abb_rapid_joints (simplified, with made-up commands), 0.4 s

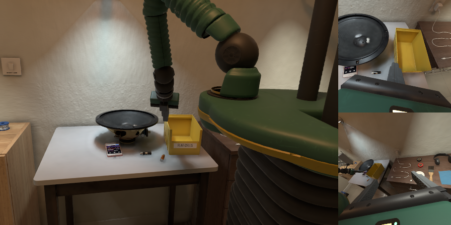R joints 64 12 -8 120 54 83 55, 347 -394 453, 66 53 -53, 53 -83 -16, 110. L joints 57 46 27 131 -28 -19 -25, 476 324 169, 58 -12 -81, -22 -98 0, 0. Torso joints 736. Base. Camera -613 453 513, 95 -12 -28, -11 -99 5
T_ROB_R: MoveAbsJ [64.4,11.9,-7.6,119.9,54.4,83.1,55.1], v10, fine, tool0;
T_ROB_R: g_MoveTo 110.0;
T_ROB_L: MoveAbsJ [56.9,46.3,27.5,130.8,-28.1,-18.6,-25.1], v10, fine, tool0;
T_ROB_L: g_MoveTo 0.0;
Set_torso [736.2];
Set_base [0.0,0.0,0.0];

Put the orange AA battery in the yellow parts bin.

T_ROB_R: MoveAbsJ [64.4,11.9,-7.6,120.0,54.4,83.0,55.1], v10, fine, tool0;
T_ROB_L: MoveAbsJ [57.6,49.3,25.5,131.0,-29.9,-21.1,-26.9], v60, fine, tool0;
T_ROB_L: g_MoveTo 40.0;
